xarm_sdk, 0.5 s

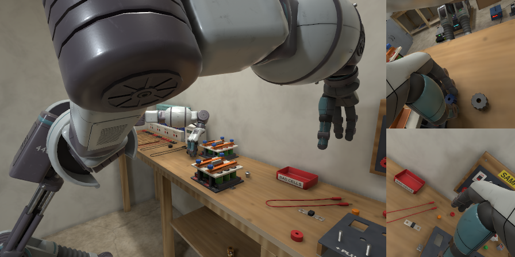R 583 -636 312, 0 0 -100, 100 0 0, 119, tips 21 -14 152, 30 130 154, 6 130 155. L 759 202 21, 0 0 -100, 89 45 1, 17, tips 21 -39 153, 34 -76 155, 8 -77 154. Base. Camera -54 -834 464, 60 77 -20, 78 -62 -3
right.set_servo_cartesian([582.7, -636.5, 311.8, 180.0, 0.0, 90.0])
right.set_gripper_position(850)
right.move_thumb(21.3, -13.6, 151.9)
right.move_index(29.9, 129.6, 153.6)
right.move_middle(5.7, 130.3, 154.5)
left.set_servo_cartesian([758.9, 202.0, 20.7, 179.7, -0.1, 116.7])
left.set_gripper_position(122)
left.move_thumb(21.1, -38.7, 153.0)
left.move_index(33.7, -75.5, 154.6)
left.move_middle(8.5, -77.0, 153.9)
base.move(0.0, 0.0, 0.0)

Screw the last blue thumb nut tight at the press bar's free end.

right.set_servo_cartesian([582.6, -636.6, 311.7, 180.0, 0.0, 90.0])
right.move_index(30.0, 129.5, 153.6)
right.move_middle(5.7, 130.2, 154.5)
left.set_servo_cartesian([758.3, 193.8, 76.2, 179.6, -0.3, 133.5])
left.set_gripper_position(16)
left.move_thumb(21.7, -47.8, 150.9)
left.move_index(32.8, -70.4, 153.6)
left.move_middle(8.3, -73.4, 152.4)
base.move(0.0, -0.2, 0.0)
